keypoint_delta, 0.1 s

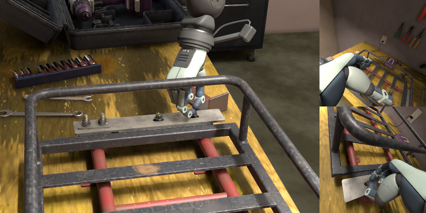R 74 491 822, 20 98 -6, -62 8 -78, 0, tips 12 31 91, 16 47 93, 6 38 53, -8 37 47. L 242 119 583, -71 53 46, 44 -17 88, 81, tips 13 10 103, 18 -89 104, 3 -89 105, -11 -90 102. Camera 1470, 1 50 86, 100 -2 0

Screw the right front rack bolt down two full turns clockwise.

R501501502500499496498499498t508523482i506477478m500500500r500500500 L500500501500500499500500499
